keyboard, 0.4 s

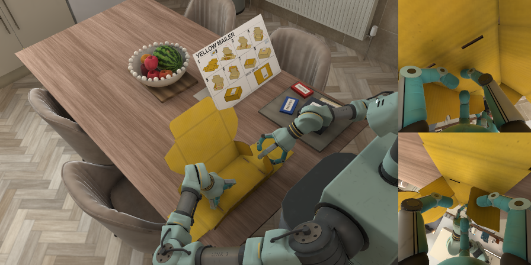R 140 1067 788, -73 66 -17, 26 5 -96, 48, tips 0 -32 133, 29 16 133, -28 16 133. L -20 1111 670, 31 90 30, -68 -1 73, 10, tips 0 -1 144, 17 -10 109, -16 -10 108. Base. Camera 1127, -7 75 66, 100 9 0

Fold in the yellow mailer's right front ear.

R> a22 r16 s27 i10 q20 j6 x1 index -1 0 1 L> z14 thumb 0 -1 0
